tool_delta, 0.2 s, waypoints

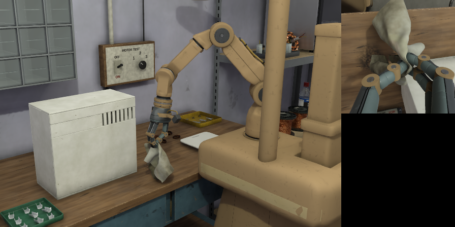R -43 452 1174, -13 99 -11, -74 -17 -66, 0, tips 0 6 119, 10 15 121, -10 12 124. Camera 578, 0 28 96, 100 0 0

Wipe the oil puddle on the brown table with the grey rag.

R489475497504500500500t500520483i500489496m500472486
